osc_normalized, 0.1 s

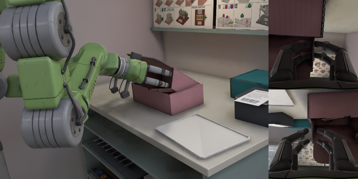R 452 -43 1012, 90 -4 -43, 3 100 -2, 22, tips 19 -19 146, 18 19 147, -18 19 147, -18 -19 147. L 514 160 985, 94 -1 -34, 0 100 -3, 0, tips 18 8 130, 18 -6 130, -18 -7 130, -18 7 130. Base. Camera -110 -805 1273, 49 82 -29, 84 -53 -12

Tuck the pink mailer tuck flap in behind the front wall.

[-0.108, 0.027, 0.070, -0.090, 0.016, 0.069, 0.64, 0.000, 0.000, 0.000, 0.000, 0.000, 0.000, 0.000, 0.000, 0.000, 0.000, 0.000, 0.000, 0.000, 0.000, 0.000, 0.000, 0.000, 0.000, 1.00, 0.000, 0.000, 0.000, 0.000, 0.000, 0.000, 0.000, 0.000, 0.000, 0.000, 0.000, 0.000, 0.000, 0.000, 0.000]
